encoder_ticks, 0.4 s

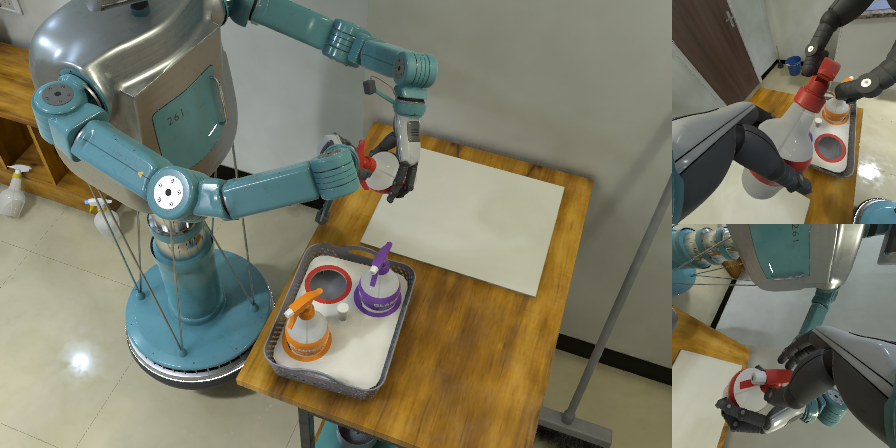R joints 87 9 -49 48 114 -98 -125, 545 0 1174, 25 66 -71, -91 40 5, 43, tips 15 18 124, 22 76 126, 4 76 125. L joints 74 19 -44 70 74 -86 17, 565 71 1086, -39 -28 -88, -83 52 20, 80, tips 15 1 126, 21 -100 126, 4 -89 127. Torso joints 352. Base. Camera 1012 -842 2151, -33 55 -77, 85 52 0
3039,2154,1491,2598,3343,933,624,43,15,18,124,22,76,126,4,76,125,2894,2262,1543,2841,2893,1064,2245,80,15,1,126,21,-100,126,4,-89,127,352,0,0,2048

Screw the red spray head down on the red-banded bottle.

2961,2206,1533,2709,3372,1057,837,43,15,17,124,22,76,126,4,76,125,2849,2301,1553,2952,2842,1121,2328,65,15,-19,128,20,-88,128,4,-80,126,352,0,0,2048
